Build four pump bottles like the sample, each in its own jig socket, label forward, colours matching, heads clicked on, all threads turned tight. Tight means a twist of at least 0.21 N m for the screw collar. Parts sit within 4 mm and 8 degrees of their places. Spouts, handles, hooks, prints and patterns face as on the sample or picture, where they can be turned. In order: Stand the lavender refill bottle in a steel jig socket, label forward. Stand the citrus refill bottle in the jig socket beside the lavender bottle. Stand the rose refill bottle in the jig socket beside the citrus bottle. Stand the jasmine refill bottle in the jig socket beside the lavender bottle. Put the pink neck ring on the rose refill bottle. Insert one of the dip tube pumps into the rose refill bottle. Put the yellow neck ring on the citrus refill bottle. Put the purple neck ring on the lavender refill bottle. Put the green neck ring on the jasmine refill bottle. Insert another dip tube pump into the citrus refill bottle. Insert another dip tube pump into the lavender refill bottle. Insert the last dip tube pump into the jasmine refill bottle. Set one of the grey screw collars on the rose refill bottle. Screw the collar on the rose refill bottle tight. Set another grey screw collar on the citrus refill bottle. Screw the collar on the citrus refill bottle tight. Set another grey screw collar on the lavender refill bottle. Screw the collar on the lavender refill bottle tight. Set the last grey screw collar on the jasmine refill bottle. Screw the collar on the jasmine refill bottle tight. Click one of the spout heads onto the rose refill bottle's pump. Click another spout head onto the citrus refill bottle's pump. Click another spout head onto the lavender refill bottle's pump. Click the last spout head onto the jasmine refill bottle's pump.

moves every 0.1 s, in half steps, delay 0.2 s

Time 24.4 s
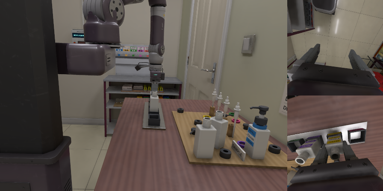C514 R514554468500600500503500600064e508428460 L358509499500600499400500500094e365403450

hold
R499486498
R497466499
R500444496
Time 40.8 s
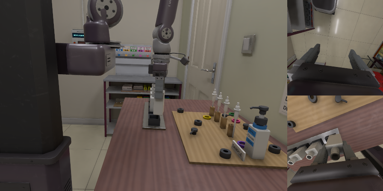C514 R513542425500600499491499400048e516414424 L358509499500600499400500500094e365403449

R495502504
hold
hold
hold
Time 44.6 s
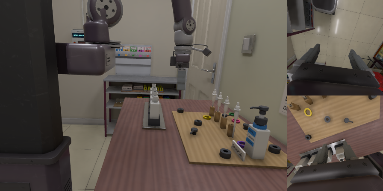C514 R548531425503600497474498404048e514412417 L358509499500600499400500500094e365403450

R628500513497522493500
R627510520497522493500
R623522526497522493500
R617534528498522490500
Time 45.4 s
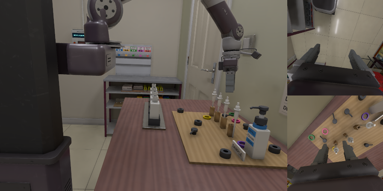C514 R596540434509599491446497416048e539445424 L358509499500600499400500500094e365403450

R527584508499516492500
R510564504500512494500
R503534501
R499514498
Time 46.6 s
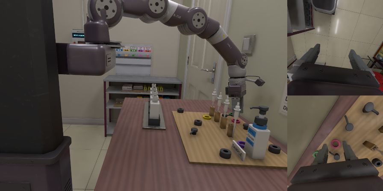C514 R606566437512599489434500425048e543472426 L358509499500600499400500500094e365403450

R497520499
R497514499
R499508498
hold
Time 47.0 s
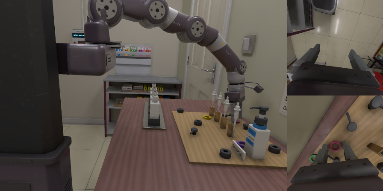C514 R606571437512599489434500425048e542478426 L358509499500600499400500500094e365403450

hold
R497498499499500498480
hold
R497498499500500500500
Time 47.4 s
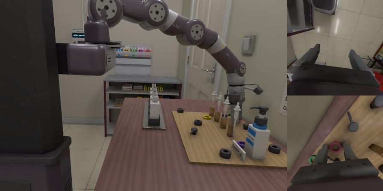C514 R606572437513598489434500425046e542479426 L358509499500600499400500500094e365403450

hold
hold
R497498497500500500494
hold
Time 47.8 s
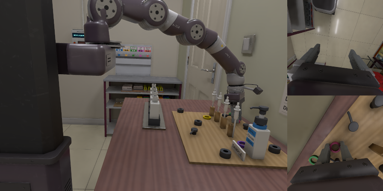C514 R606572437513598488434500425034e542479426 L358509499500600499400500500094e365403450

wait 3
R499498496
R498498494
hold
hold
R497472499500504500500
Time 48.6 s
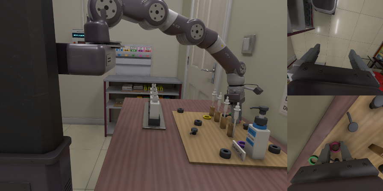C514 R606572437513598488434500425034e542479426 L358509499500600499400500500094e365403450

R496442500502512499500
R492406501503522501500
R481384507503530503500
R461380520503534503500
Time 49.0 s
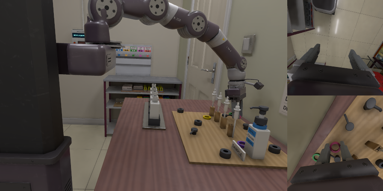C514 R605558437512599488426501433034e542467426 L358509499500600499400500500094e365403450

R439390531501534504500
R420406543501536504500
R405422553501536504500
R397440559501536504500
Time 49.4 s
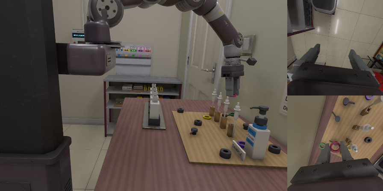C514 R592536445508599488411501454034e536442430 L358509499500600499400500500094e365403450

R391454561500536504500
R388468565499536503500
R386476565501536502500
R386484565501536504500
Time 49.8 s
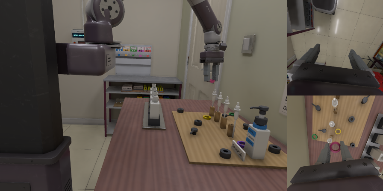C514 R569528459504599486402501479034e523427437 L358509499500600499400500500094e365403450

R384492566501536504500
R384500566499536503500
R384504566499536503500
R386512565499534503500
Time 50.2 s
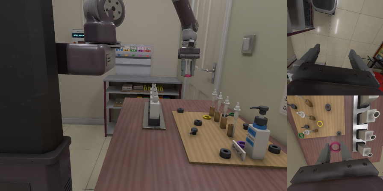C514 R545527473500599485400500506034e511422445 L358509499500600499400500500094e365403450

R386520565499534503500
R395528560499534503500
R407534553499532503500
R435536537501524502500
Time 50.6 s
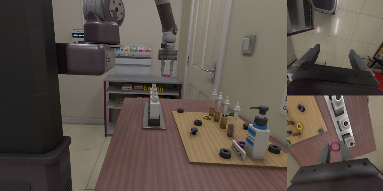C514 R522532486495598483405500530034e501423454 L358509499500600499400500500094e365403450

R461532522500516500500
R482518509
hold
hold
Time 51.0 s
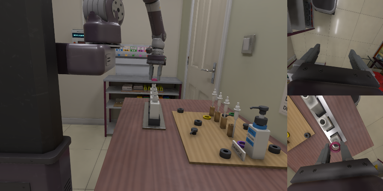C514 R514538490494598483408501539034e497428460 L358509499500600499400500500094e365403450

hold
hold
hold
R500498500
R502498499
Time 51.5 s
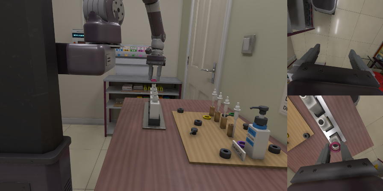C514 R514537490493598483408501539034e497428460 L358509499500600499400500500094e365403450

hold
R499498498
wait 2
R499502496
R498508494
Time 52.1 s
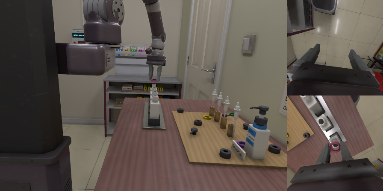C514 R515537490494598483408501539034e497428460 L358509499500600499400500500094e365403450

R498510494
R498510494
R499510496
R499510496
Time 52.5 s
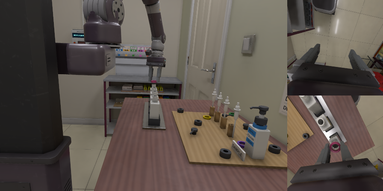C514 R514540490493598483408501539034e498429460 L358509499500600499400500500094e365403450

R499508498
R499508498
R499510498
R499510498
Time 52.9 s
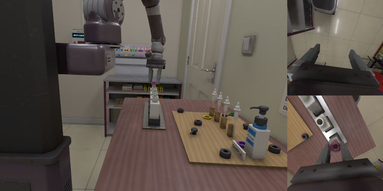C514 R514542489493598483408501539034e498431461 L358509499500600499400500500094e365403450

R499510498
R499510498
R499510498
R497508497
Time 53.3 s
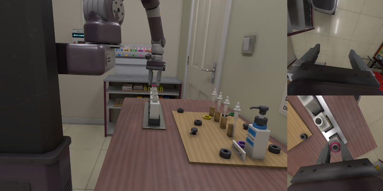C514 R515545490493598483408501539034e499432462 L358509499500600499400500500094e365403450

R497508497
R499510498
R499508498
R499504498
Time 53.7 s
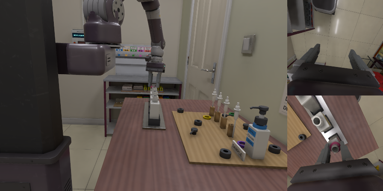C514 R514547489493598483408501539034e499434463 L358509499500600499400500500094e365403450

hold
hold
R499500498500502500515
hold
hold
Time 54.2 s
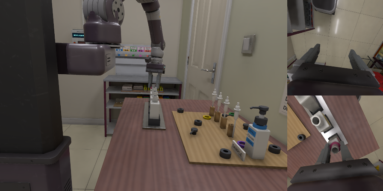C514 R514548489493598483408500539034e499435463 L358509499500600499400500500094e365403450

hold
R499494498
R502474495502500499500
R509452485
